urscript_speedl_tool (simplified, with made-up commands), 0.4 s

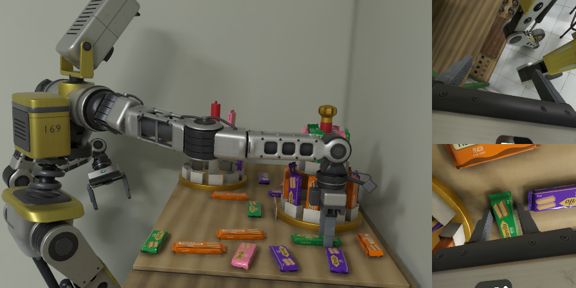R 270 414 990, 0 100 0, -5 0 -100, 46. L -346 544 1552, 37 78 -51, -93 32 -17, 110. Base. Camera 1292, 1 20 98, 100 -4 0

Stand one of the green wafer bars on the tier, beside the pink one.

right: speedl(in_tool([0.000, 0.000, 0.004, 0.00, 0.00, -0.02]), a=5)
right: rq_move(149)
left: speedl(in_tool([0.000, 0.000, 0.000, 0.00, 0.00, 0.00]), a=5)
left: rq_move(0)
set_base([0.000, 0.000, 0.000])
